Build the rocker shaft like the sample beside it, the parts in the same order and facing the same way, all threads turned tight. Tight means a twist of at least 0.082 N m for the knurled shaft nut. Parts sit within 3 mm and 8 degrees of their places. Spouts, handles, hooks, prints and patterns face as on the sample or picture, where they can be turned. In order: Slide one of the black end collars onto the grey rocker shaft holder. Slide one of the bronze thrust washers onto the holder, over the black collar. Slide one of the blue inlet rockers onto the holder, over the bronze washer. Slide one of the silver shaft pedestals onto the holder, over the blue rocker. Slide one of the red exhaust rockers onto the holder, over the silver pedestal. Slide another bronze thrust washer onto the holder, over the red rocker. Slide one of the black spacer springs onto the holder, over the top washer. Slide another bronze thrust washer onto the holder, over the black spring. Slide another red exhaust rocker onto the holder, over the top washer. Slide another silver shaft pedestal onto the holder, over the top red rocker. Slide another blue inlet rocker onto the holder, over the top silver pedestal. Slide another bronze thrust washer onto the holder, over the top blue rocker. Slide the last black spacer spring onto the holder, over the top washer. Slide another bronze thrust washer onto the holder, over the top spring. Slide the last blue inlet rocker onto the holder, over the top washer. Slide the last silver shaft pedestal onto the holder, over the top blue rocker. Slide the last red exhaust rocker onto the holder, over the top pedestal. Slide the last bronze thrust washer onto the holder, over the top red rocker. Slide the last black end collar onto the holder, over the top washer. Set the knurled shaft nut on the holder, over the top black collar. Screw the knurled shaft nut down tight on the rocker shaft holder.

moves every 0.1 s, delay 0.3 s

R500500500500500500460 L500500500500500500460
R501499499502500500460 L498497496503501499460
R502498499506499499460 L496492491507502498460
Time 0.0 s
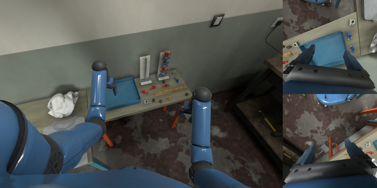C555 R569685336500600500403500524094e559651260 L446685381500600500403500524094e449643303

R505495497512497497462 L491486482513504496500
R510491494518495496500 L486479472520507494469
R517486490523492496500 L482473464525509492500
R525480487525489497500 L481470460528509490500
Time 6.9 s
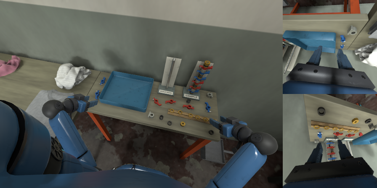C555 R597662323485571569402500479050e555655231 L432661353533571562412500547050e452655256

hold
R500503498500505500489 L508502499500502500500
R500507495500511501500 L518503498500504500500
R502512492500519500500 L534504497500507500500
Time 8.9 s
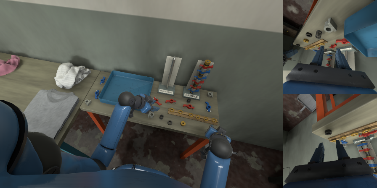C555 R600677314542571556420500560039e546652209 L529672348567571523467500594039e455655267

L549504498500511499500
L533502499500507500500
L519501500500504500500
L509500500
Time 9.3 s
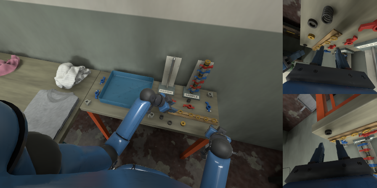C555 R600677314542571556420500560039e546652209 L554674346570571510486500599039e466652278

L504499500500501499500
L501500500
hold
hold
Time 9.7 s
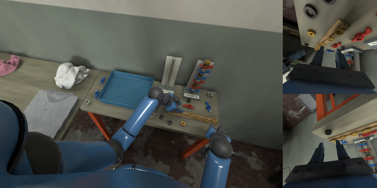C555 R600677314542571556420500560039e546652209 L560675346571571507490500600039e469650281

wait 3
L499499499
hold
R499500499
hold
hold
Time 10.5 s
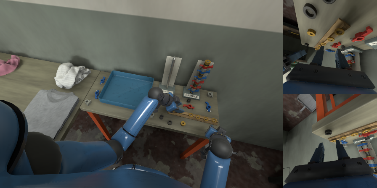C555 R600677314542571556420500560039e546652209 L559675346571570507490500599039e469651281

R502505503
R505511506
R505517507
R504521506
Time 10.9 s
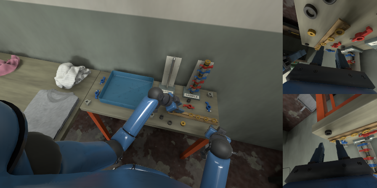C555 R600678315542571556420500560039e546652209 L559675346571570507490500599039e469651281

R502518503
R500512500
R500507499
R500503500500500499477
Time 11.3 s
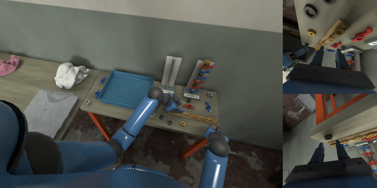C555 R602686317542571556420500560039e546652211 L559675346571571507490500599039e469651281

hold
hold
hold
hold
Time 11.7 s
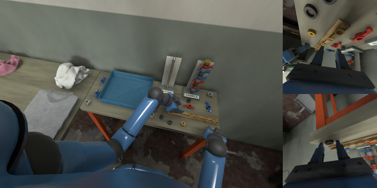C555 R602688317543571556420500560039e546652210 L559675346571570507490500599039e469651281

hold
R500498500
R500491500
R499481501
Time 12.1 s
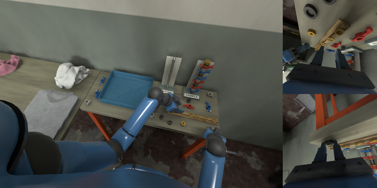C555 R602688317543571556420500560025e546652210 L559675346571570507490500599039e469651281

R496467506500499500500
R490457514500498500500
R482456525500496500500
R475459535500494500500
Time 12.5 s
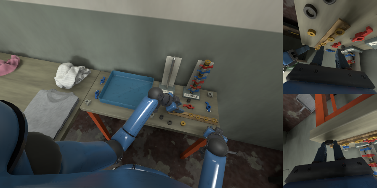C555 R602682317543571556420500560025e547653212 L559675346571571507490500599039e469651281

R472461539500494501500
R471461540500494501500
R471461539500494500500
R472460539500494500500
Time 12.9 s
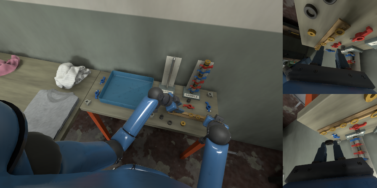C555 R593663330539571559416501555025e554655227 L559675346571571507490500599039e469651281

R472460539500494500500
R471460539500494500500
R471461539500494500500
R471460539501494500500
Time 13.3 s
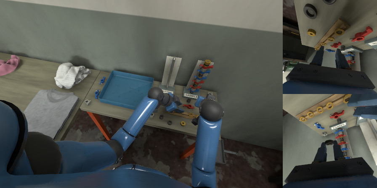C555 R580645348533571562412500547025e556653252 L559675346571571507490500599039e469651281

R472460539501494501500
R471461539500494501500
R469467541500494500500
R467474543500493500500
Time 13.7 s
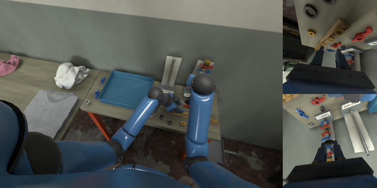C555 R566625367527571565408500538025e553644276 L559675346571571507490500599039e469651281

R468483542501493500500
R472491537501494500500
R480497526501496500500
R489499515501498500500
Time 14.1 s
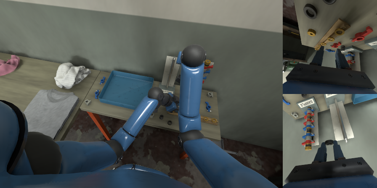C555 R554614384521571567405500530025e547631294 L559675346571571507490500599039e469651281

R495501506
R499500502500499500500
R500500500
hold
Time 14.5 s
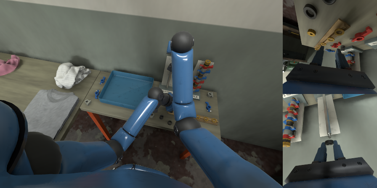C555 R546613394518571568403500525025e545627298 L559675346571571507490500599039e469651281

hold
L504505500
L508512500
L508517500
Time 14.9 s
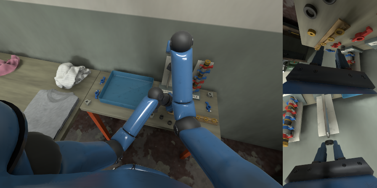C555 R546613395517571568403500524025e545627298 L559675346571571507490500599039e469651281

L507520500
R500500500 L504518500
L501512500
L500506500
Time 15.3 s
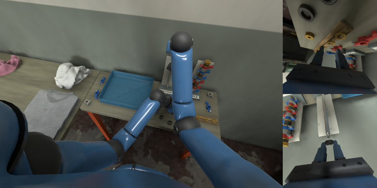C555 R546613395517571568403500524025e545627298 L563683346571571507490500600039e470650281

L500503500500500500478
hold
hold
hold
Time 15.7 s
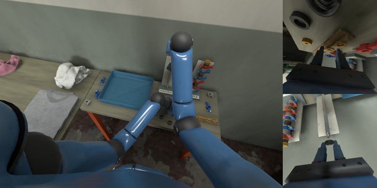C555 R546613395517571568403500524025e545627298 L563686346571571507490500600039e470650281

hold
hold
hold
hold
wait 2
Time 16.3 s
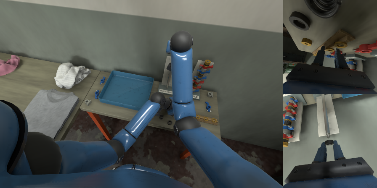C555 R546613395517571568403500524025e545627298 L563686346571570507490500600026e470650281

R500501500 L500498499
R500506500 L500491499
R500511500 L499482500
R500514500 L493473502500499501500
R500517500 L484469504500496501500
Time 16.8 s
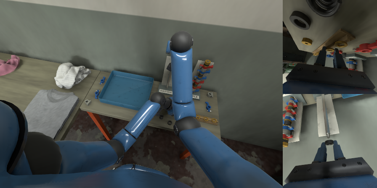C555 R546614395517571568403500524025e545627297 L563684346571570507490500599026e470650281

R500521500 L467475508500491500500
R500526499 L452484512500488500500
R500539500 L444488514500486500500
R500548500 L441489515500484500500
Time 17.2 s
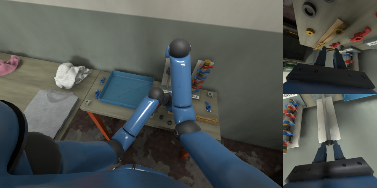C555 R546623395517570569403500524025e545631294 L552672349569571514480500598026e467651280

R500550500 L441489515500484500500
R500551500 L441488515500484500500
R500550500 L445484516500484500500
R500550499 L452477519500483500500
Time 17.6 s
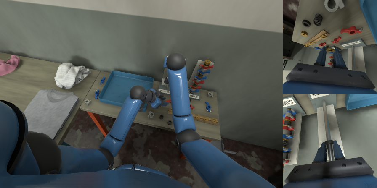C555 R546641395517571568403500524025e547638285 L529667355565571528461500592026e458654272

R500551499 L468465523500482501500
R500551500 L485453526500482501500
R500547500 L498446528500483500500
R500540499 L505444528500484500500
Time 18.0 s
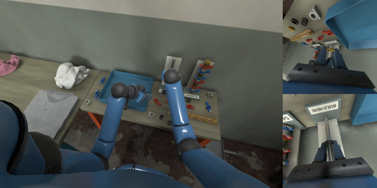C555 R546667395518571568403501525025e548643278 L509653364554571545436500577026e455654272

R500528499 L508444527500484500500
R500517499500500500515 L510446526500484500500
R500507499 L520453527500484500500
L532463527500484500500
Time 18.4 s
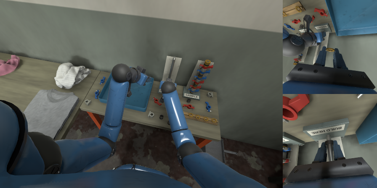C555 R546682395518571569403500524025e548644276 L510631375543571556420500561026e464648291

L545478525501485500500
L554490522501487500500
R500500500 L552497518501489500500
L546500515501491500500
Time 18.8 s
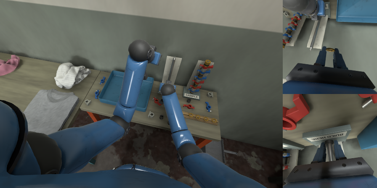C555 R546684395518571568403500525040e548644275 L527615388526571565407500537026e481635306

L533501511500494500500
R499498499 L519501507500497500500
R498494493 L508501503
R496488486
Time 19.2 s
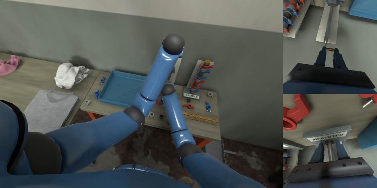C555 R546684395518571568403500525040e548644276 L544614394517571568403500525026e494626309

R496480476500498500500
R499476467500496500540
R513481464500488500540
R527489464500478500540
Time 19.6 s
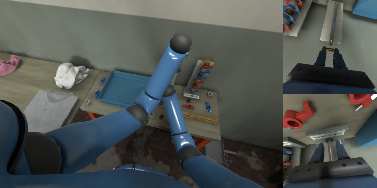C555 R544679388517571569403500523040e549647270 L546614395517571568403500525026e496625309

R537493462500471500540 L501500500
R543495461500468500538
R545496463500467500500
R546497468500466500500
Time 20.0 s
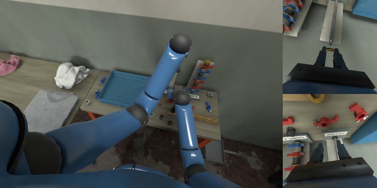C555 R554673372495571570400500493058e556653254 L546614395518571568403500525026e495625309

R549500475500466500500
R553503483500466500500
R554506491500468500500
R553507497499470500500
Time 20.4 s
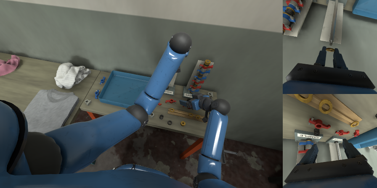C555 R575672358461571559417500445082e565653253 L546614395518571568403500525026e496625309

R548507499499473500500
R542506500500477500500
R535505500500481499500
R524503499500486499500
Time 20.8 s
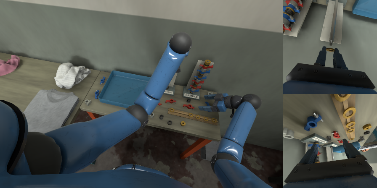C555 R597675355438570535451500413082e585641271 L545614395517571568403500525026e495625309

R514502499500492499500
R507502499499497499500
R502500500500499499500
hold
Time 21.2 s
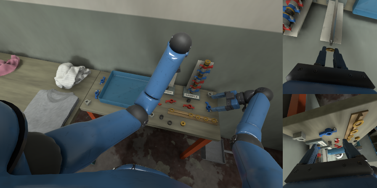C555 R609677355432570520472500404082e597628282 L546614395517571568403500525026e495625309

hold
hold
R496506501 L500505499507499498500
R493512502 L500510499513499497500
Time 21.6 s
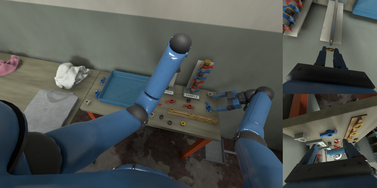C555 R610677355432571520472500404082e598628282 L546614395517571568403500525026e495625309

R491518502 L499512498516500497500
R492521501 L499510497515500496500
R495518501 L500508497510500497500
R499512500 L500505499
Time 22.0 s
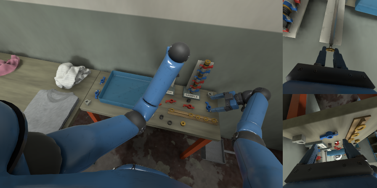C555 R607682356432571520472500404082e597628283 L545618395519558579403500524026e491633302

R500507500 L500504502497500501500
R501503501500500500480 L501504504491500502500
L501504503486500503500
L500505502484500504500
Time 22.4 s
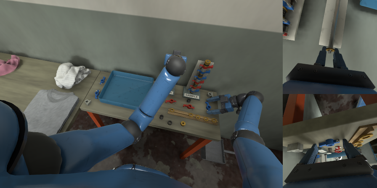C555 R606688356432571520472500404082e597627284 L545621395520554582403500524026e489637298

L500511501488501503500
L500519500494500502500
L499532499
R499500499500500500492 L500542499
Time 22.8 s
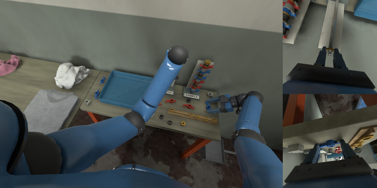C555 R606688356432571520472500404067e597627284 L546625395517570569403500524026e492630305

L500548500
R500499500 L500549500
R500491500 L500549500
R499480501500501500500 L500548499
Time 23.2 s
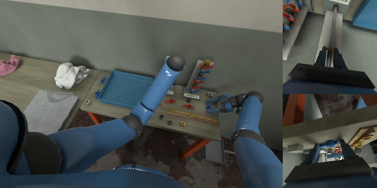C555 R606688356432571520472500404067e597627284 L546641395517571569403500524026e488635301

R495467503500505500500 L499546499
R491456504500509500500 L499544499
R484452507500515500500 L499539499
R478453510500522501500 L499534499
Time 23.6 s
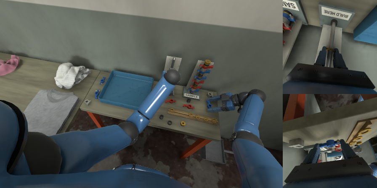C555 R604677357434571524467500406067e594631281 L545666395516571569403500524026e484640296

R473453511500526501500 L500528499
R471449513500529501500 L500519499
R470446514501531501500 L500511499499500500513
R469446514501531501500
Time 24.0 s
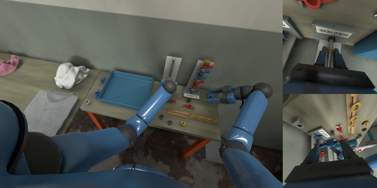C555 R595656361446572544436500423067e585640274 L546681395517570569403500524026e483641294

R469446514500530501500
R470446514500530501500
R468449517500531500500
R464455521500530500500
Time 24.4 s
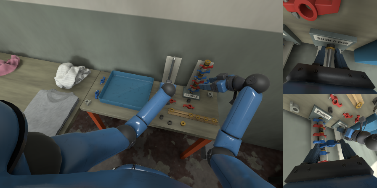C555 R581632368473571565408500461067e575643274 L546682395517571569403500524039e483641294

R460465527501528501500
R456479534501524500500
R455490537500520500500 L499498497
R459496534500517500500 L497493491
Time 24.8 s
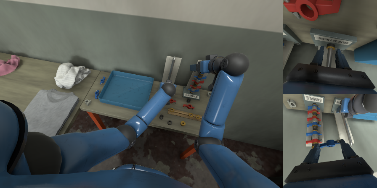C555 R565614378503571570400500504067e562637287 L546682395517571568403500524039e483641294

R468499527501513500500 L494488483
R479500518501508500500 L490481474
R489500509500504500500 L481480472500501500508
R497500503 L467485479500502500500
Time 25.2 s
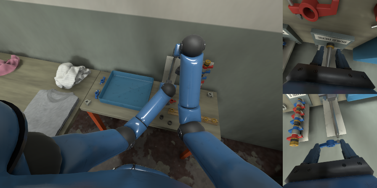C556 R549613391518571568404500526067e546629296 L544679390517571568403500524039e481644291

L454490486500502500500
L446492490500503500500
L442492491500503500500
L440492491500503500500
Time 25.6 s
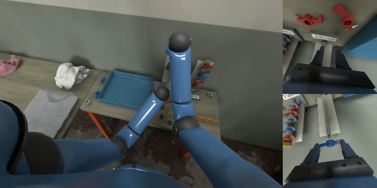C555 R546613394521571567404500530067e544627298 L527672380519571568404500527047e470650281

L440492491500503500500
L441492491501503501500
L441494491501502501500
L441496491500502500500
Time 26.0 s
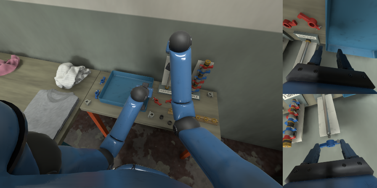C555 R546613394521571567404500530067e544627298 L504669377523571567405501531047e457654270

L441499491499503500500
L441502491500503500500
L441505491500502500500
L441507491500502501500
